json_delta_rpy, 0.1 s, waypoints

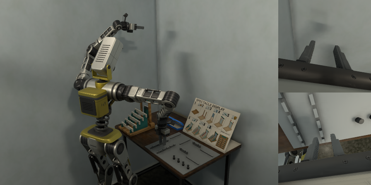R 185 -372 88, 0 1 -100, -38 -92 -1, 31. L 539 -8 848, 90 -39 -17, -40 -92 0, 48. Base. Camera -1162 -1115 1018, 78 53 -33, 55 -84 -6

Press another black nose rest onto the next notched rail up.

{"right": {"position": {"x": -30.0, "y": -88.1, "z": -17.3}, "rotation": {"roll": -0.4, "pitch": -0.3, "yaw": -0.1}}, "left": {"position": {"x": 0.2, "y": -0.1, "z": -0.3}}, "base": {"forward": 0.4, "left": 0.0, "turn_left": 0.0}}
